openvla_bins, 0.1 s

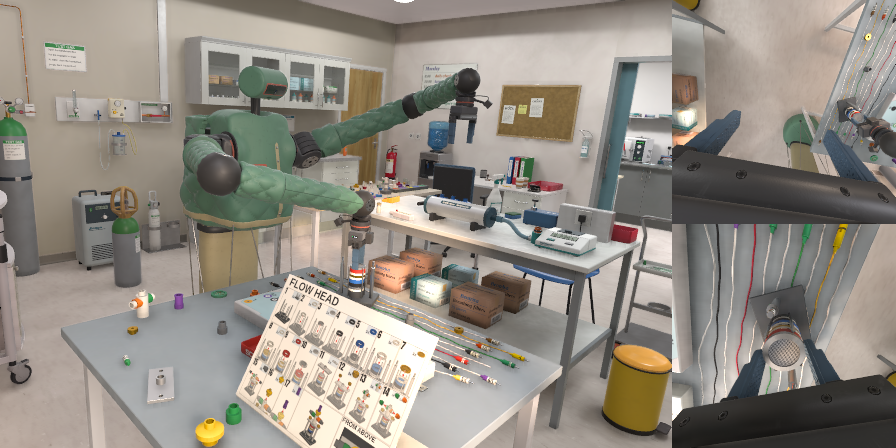R 75 134 1649, -5 97 23, 33 -21 92, 52. L 453 -304 1770, -5 97 23, -72 12 -68, 110. Base. Camera 642, 5 -97 -23

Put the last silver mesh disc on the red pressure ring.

128 128 128 128 128 128 107 127 131 127 128 127 128 255 128 128 128
